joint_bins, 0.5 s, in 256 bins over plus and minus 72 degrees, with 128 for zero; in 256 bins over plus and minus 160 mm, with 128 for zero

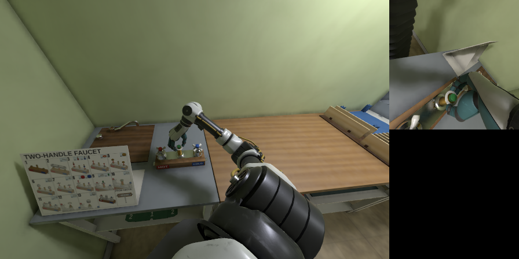R joints 16 48 102 84 -94 -56, 421 -354 143, 0 0 -100, 29 96 0, 30, tips 15 24 124, 23 70 125, 7 69 125, -10 43 56, -22 41 51. Torso joints 440. Base. Head -48 42. Camera 48 -68 689, 50 -55 -67, -74 -67 0

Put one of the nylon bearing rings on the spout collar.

128 127 127 127 127 127 41 128 128 128 128 128 128 128 128 128 128 128 128 128 128 128 128 128 128 128 128 128
